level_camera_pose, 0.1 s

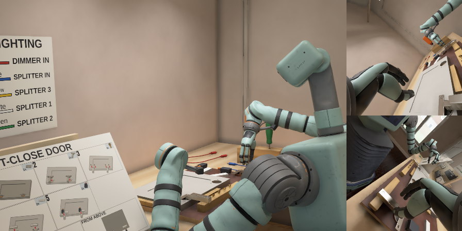R 278 409 1537, 0 100 0, -58 0 -82, 30, tips 13 18 105, 18 60 106, 4 60 106. L 4 355 1250, 0 79 61, -1 61 -79, 22, tips 13 -22 104, 18 -56 105, 4 -57 106. Base. Camera 490, 0 15 99, 100 2 0
R569602634500600500442500418030t500500500i500500500m500500500 L501589562500579561499561421022t500500500i500500500m500500500 B500500500

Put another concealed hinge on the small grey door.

R569606634500600500442500418030 L501589562500579562499562421022
